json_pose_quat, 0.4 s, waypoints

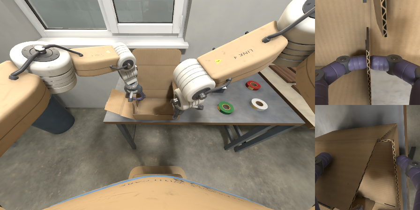R 420 -96 104, 47 -2 -88, -85 26 -46, 88, tips 0 -57 148, 0 47 150. L 524 124 45, 17 -1 -99, 2 100 -1, 0, tips 0 9 128, 0 -6 131. Base. Head 0 52. Camera 103 -1 537, 61 0 -79, 0 -100 0
{"right": {"position": [0.420, -0.096, 0.104], "rotation": [0.186, -0.589, 0.770, -0.159], "gripper": 0.088, "thumb": [0.000, -0.057, 0.148], "index": [0.000, 0.047, 0.150]}, "left": {"position": [0.524, 0.124, 0.045], "rotation": [0.084, 0.007, 0.996, -0.003], "gripper": 0.000, "thumb": [0.000, 0.009, 0.128], "index": [0.000, -0.006, 0.131]}, "base": [0.000, 0.000, 0.000], "head": [-0.001, 0.907]}

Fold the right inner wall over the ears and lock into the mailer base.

{"right": {"position": [0.428, -0.085, 0.100], "rotation": [0.184, -0.591, 0.770, -0.155], "gripper": 0.026, "thumb": [0.000, -0.028, 0.144], "index": [0.000, 0.017, 0.143]}, "left": {"position": [0.523, 0.124, 0.042], "rotation": [0.083, 0.012, 0.996, -0.004], "thumb": [0.000, -0.005, 0.120], "index": [0.000, 0.016, 0.114]}, "head": [-0.001, 0.904]}
